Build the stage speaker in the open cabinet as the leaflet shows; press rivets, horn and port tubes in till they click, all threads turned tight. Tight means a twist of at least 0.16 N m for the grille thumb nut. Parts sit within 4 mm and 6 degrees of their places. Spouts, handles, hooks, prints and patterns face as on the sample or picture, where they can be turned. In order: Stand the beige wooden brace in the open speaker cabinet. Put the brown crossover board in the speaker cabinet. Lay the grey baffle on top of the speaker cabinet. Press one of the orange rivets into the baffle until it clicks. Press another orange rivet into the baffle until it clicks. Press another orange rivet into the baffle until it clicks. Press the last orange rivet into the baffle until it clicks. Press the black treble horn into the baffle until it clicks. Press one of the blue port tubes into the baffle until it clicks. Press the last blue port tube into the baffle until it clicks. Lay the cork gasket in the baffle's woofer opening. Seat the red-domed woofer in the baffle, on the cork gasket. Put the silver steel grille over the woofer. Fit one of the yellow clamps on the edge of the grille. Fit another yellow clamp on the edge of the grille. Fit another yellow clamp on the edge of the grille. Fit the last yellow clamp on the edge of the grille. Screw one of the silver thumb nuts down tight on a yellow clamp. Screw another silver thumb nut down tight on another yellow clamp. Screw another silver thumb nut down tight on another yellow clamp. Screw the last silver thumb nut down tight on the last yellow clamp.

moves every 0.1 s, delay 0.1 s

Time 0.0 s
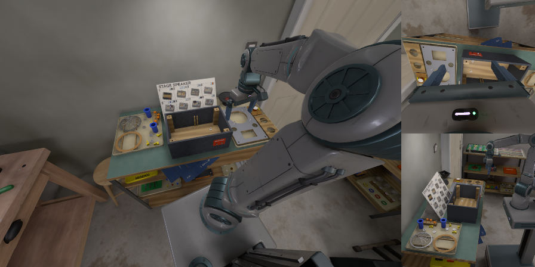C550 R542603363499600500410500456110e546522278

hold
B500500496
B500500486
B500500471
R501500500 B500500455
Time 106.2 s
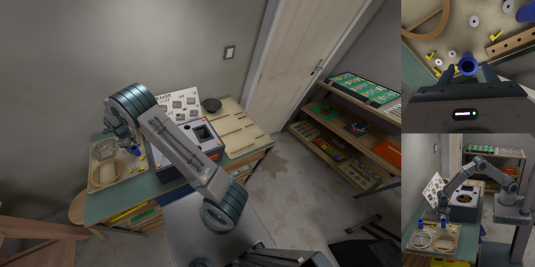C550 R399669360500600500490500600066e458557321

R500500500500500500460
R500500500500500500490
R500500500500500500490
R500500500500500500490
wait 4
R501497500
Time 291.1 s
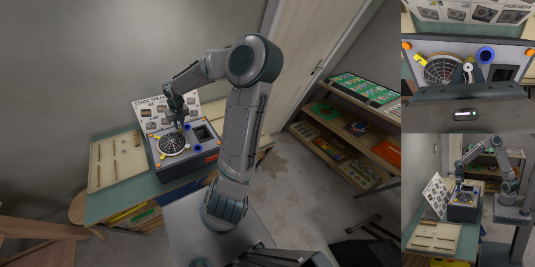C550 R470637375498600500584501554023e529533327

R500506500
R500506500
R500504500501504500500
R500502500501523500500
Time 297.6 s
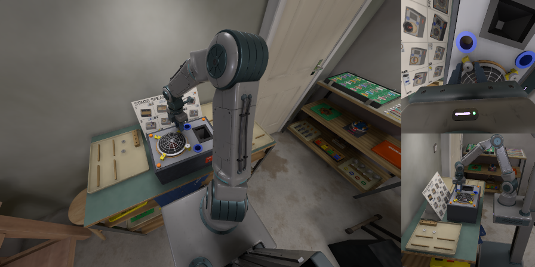C550 R470639374499600501584501446030e519529322

R500501501500441500500
R500500500500441500500e519507512
R499500500500442500500
R500500500500446500500
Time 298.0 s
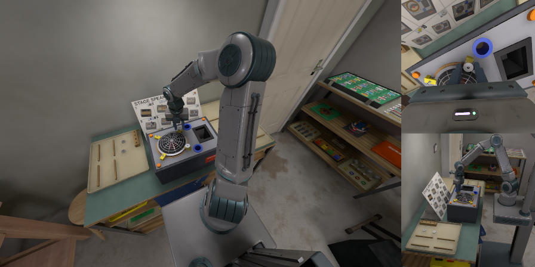C550 R470640375498600500597501525030e526532326

R500500500500464500500
hold
hold
hold
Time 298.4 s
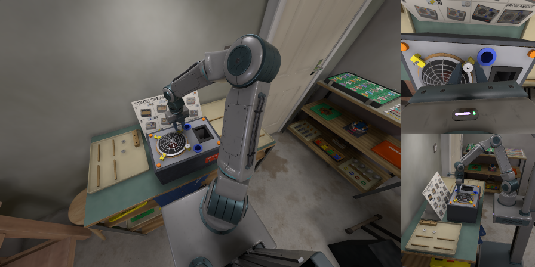C550 R470640375498600500584501554030e529534328

R500500500500523500494
R500500500500546500500
R500500500500558500494
R500500500500559500500
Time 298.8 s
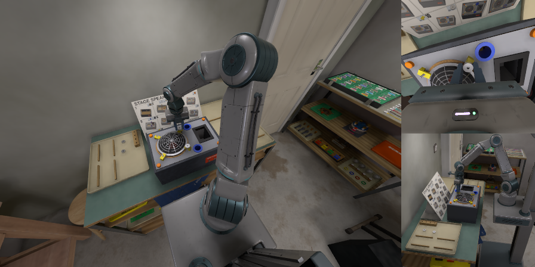C550 R470640375499600501600501506023e524531325

R500500500500559500500
R500499500500559500500
R500499500500559501494
R500499500500559501500
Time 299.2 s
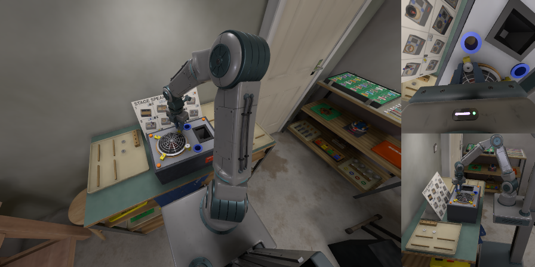C550 R470640375499600501572501430023e518529321

R500499500500558500500
R500499500500558501500
R500499500500559501500
R500499500500559500500
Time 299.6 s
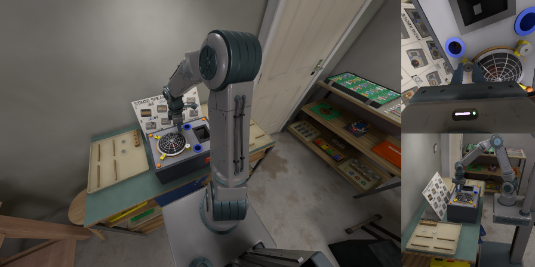C550 R470640375500600501498501400023e513528318

R500499500500559500500
R500499500500559501500
R500499500500559501500
R500499500500559500500
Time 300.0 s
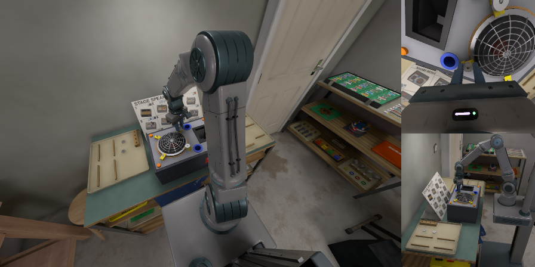C550 R470640374500600500425500434023e509528316

R500499500500559501500
R500499500500558501500
R500499500500558500500
R500499500500559501500
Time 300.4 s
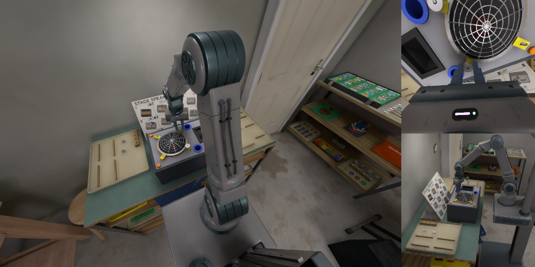C550 R470640374500600500401500511023e505528314

R500499500500559501500
R500499500500559501500
R500499500500559501500
R500499500500559501500e496500496
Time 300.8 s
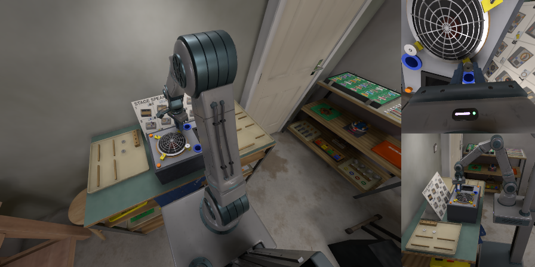C550 R470640374499600499441500581023e502528313

R500499500500559500500
R500499500500558500500
R500499500500558500500
R501499500500559500500
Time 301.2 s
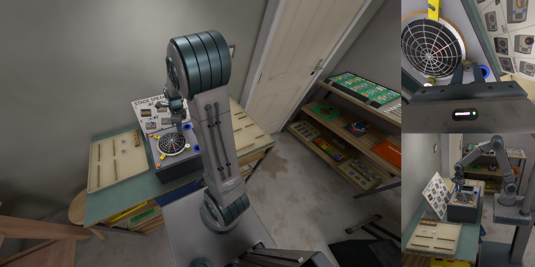C550 R470640375499600499519501598023e499528311

R501499500500559500500
R501498500500555500500
R500498500500536500500
hold
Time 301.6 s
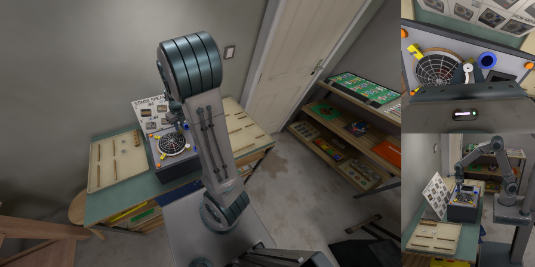C550 R470640375498600500579501561023e496528309

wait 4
R500497499
hold
hold
R500497499500478500510
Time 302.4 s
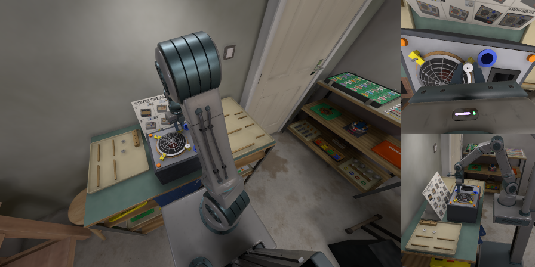C550 R470640374498600500580501560023e496528309

R500497499500454500507
R500497499500442500500
R501500500500441500500
R500501500500441500500
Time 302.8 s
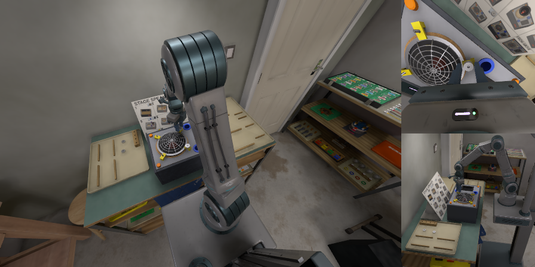C550 R470639374499600500521500598030e499527310

R500500500500441500500
R500500500500442500500
R500500500500442500500
R501500500500441500500
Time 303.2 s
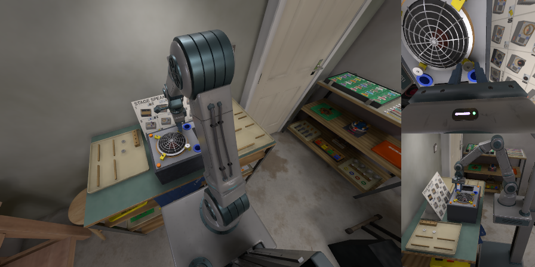C550 R470639374499600500443500582030e502527312

R501500500500441500500
R500500500500441500500
R499500500500441500500e511500506
R500500500500441500500
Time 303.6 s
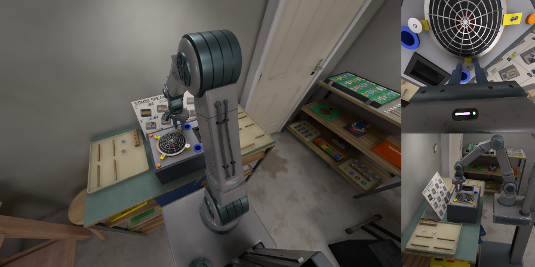C550 R470639374499600500401499513030e506527314

R501500500500441500500
R500500500500441500500
R500500500500442500500
R500500500500442500500
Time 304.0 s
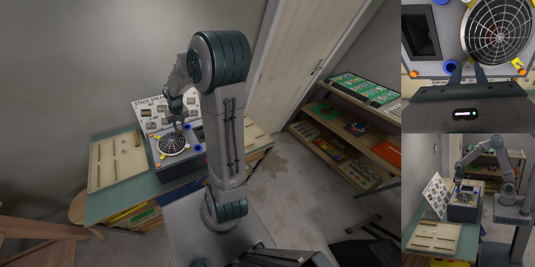C550 R470639375499600500424499435030e509528316

R500500500500441500500
R500500500501441500500
R500500500501441500500
R500500500500441500500
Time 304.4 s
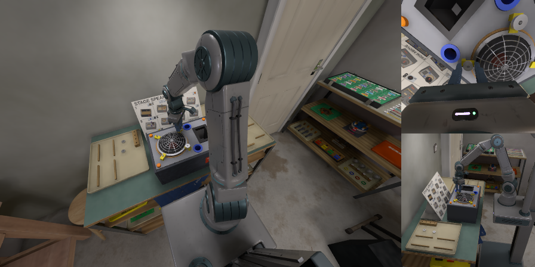C550 R470639375499600501496501400030e513528318

R500500500500441500500
R500500500500442500500
R500500500501442500500
R500500500501441500500e515504509
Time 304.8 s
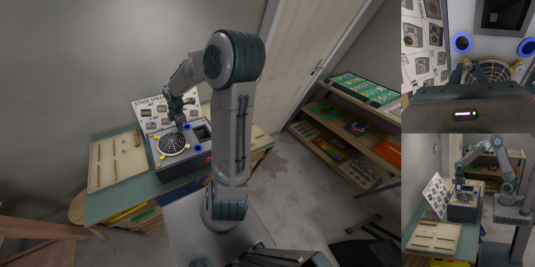C550 R470639375499600501571501429030e517529320

R500500500500441500500
R500500500500441500500
R500500500500441500500
R500500500500441500500
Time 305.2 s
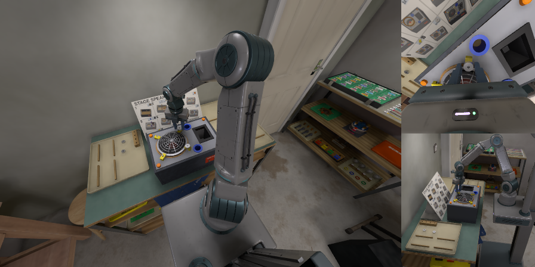C550 R470639374498600500600502505030e524531324

R500500500500446500500
R500501500500465500500
R500500500500485500500
hold
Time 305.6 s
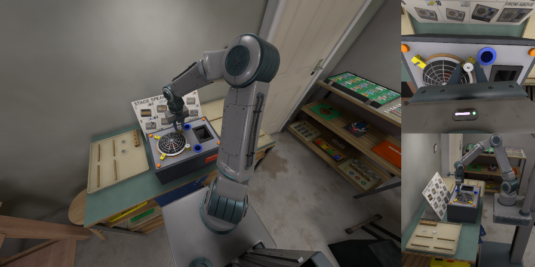C550 R470639374498600500584501554030e528533328

R500500500
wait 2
R500501500
R500502500
hold
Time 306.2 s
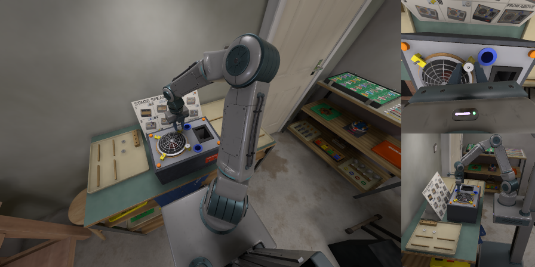C550 R470640375498600500584501554030e528533328

hold
hold
R500500500500523500494
R500500500500546500500
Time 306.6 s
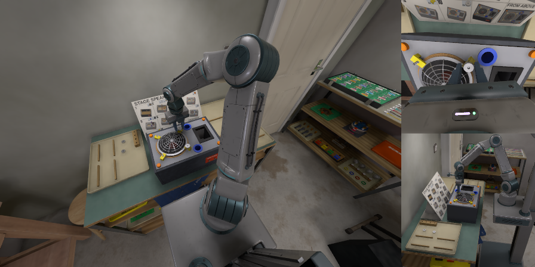C550 R470640375498600500589502545024e527533327

R500500499500558500494
R500500499500559500500
R500500499500559500500
R499500499500559500500
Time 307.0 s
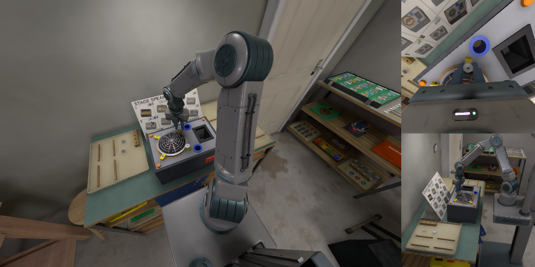C550 R470640375499600501594502466023e520530323

R499500499500559500494
R499499499500559500500
R499499499500559500500
R499499499500559501500
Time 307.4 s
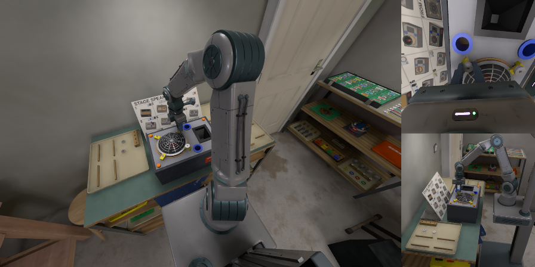C550 R470640374499600501538501407023e515529319

R499499499500559501500
R499499500500558501500
R499499500500558501500
R499499500500559501500
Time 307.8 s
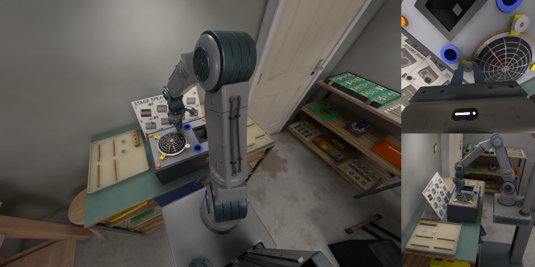C550 R470640374500600500458500409023e510528317

R499499500500559501500
R499499500500559501500
R499499500500559501500
R499499500500559501500
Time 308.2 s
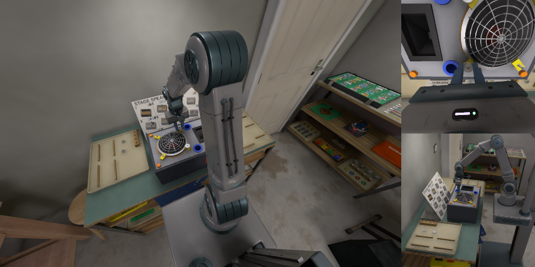C550 R470640374500600500405500470023e506528315

R499499500500559501500
R500499500500559501500
R500499500500558501500
R500499500500559501500
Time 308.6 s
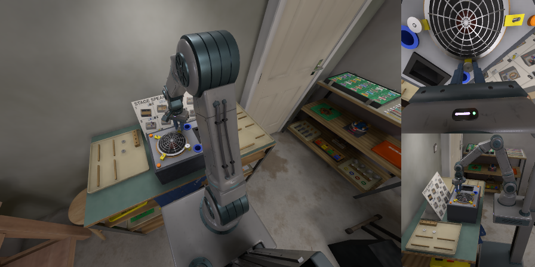C550 R470640374500600499413500550023e503528313

R500499500500559501500
R500499500501559501500e496499496
R500499500501559501500
R501499500501559501500
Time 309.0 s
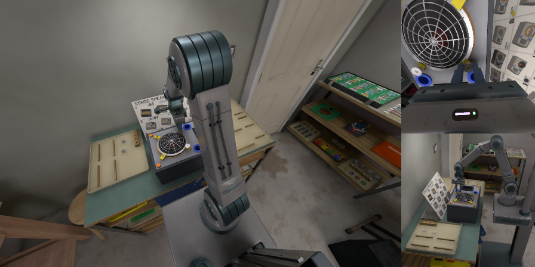C550 R470641374499600499479501598023e500528312

R501499500501558500500
R501499500501558500500
R501499499501559500500
R501499499501555500500
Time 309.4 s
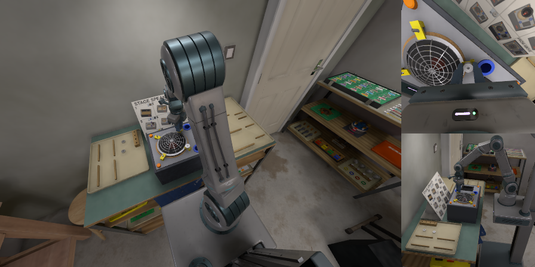C550 R470641374498600500557502582023e497528310

R501498499500536500500
hold
hold
hold
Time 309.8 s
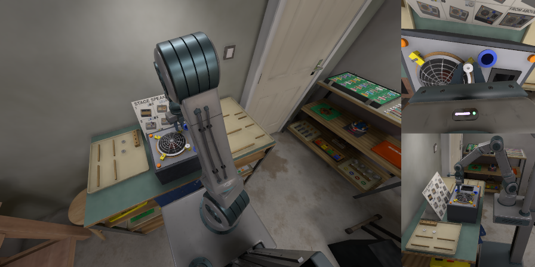C550 R470641374498600500580502560023e495528309

hold
R500498499500477500510
R500499499500454500507
R501499499501441500500
R501500500501440500500
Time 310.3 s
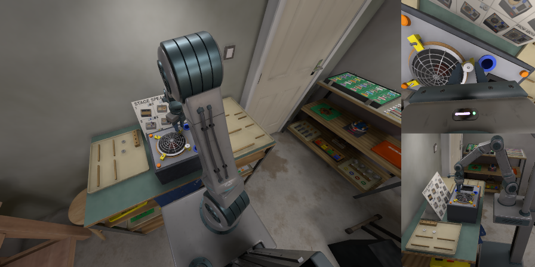C550 R470640374498600500541501591030e497528310

R500500500500441499500
R500500500500441499500
R500500500500441500500
R501500500500441500500
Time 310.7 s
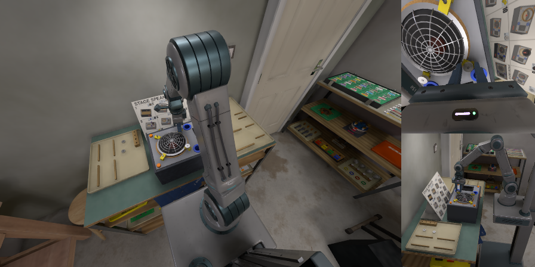C550 R470640374499600500460500592030e501528312

R500500500500442500500
R500500500500441500500
R500500500500441500500
R500500500500441500500
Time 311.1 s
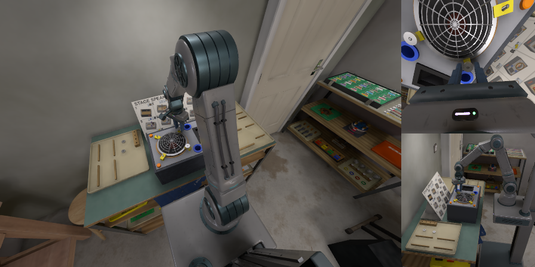C550 R470640374499600500405499533030e504528314

R500500500500441500500
R500500500500442500500
R500500500500442500500e512501505
R500500500500441500500
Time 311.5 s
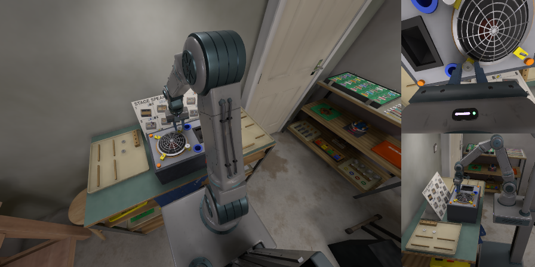C550 R470640374499600500412499453030e508528316

R500500500500441500500
R500500500501441500500
R500500500501441500500
R500500500500441500500
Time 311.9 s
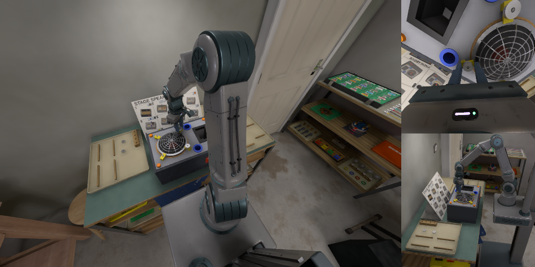C550 R470640375499600501476501403030e512528318

R500500500500442500500
R500500500500442500500
R500500499500441500500
R500500500501441500500
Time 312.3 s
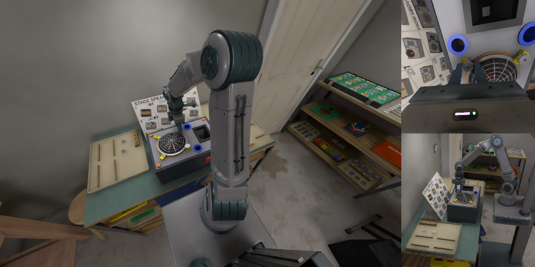C550 R470640374499600500555501416030e516529320

R500501500501441500500
R500500500500441500500e516505510
R500500500500441500500
R500500501500442500500
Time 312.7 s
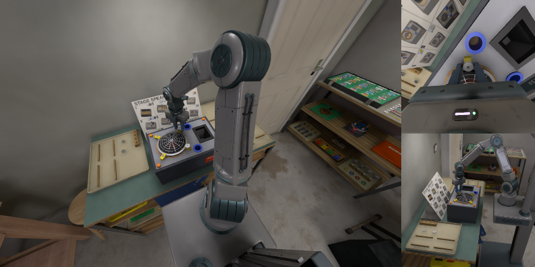C550 R470640374498600500599502484030e522531324

R500500500500442500500
R500500500500445500500
R500500500501464500500
hold
